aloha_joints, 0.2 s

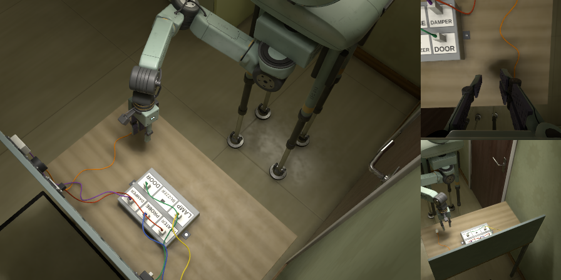R joints 83 106 -71 107 -74 93 36, 671 -191 104, 20 0 -98, -13 -99 -2, 36. Torso joints 524. Camera 1004 316 1250, -35 -25 -90, -63 77 3
[1.440, 1.854, -1.238, 1.867, -1.293, 1.618, 0.632, 0.30, 0.524]

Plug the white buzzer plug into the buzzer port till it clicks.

[1.384, 1.874, -1.302, 1.722, -1.232, 1.735, 0.546, 0.30, 0.524]
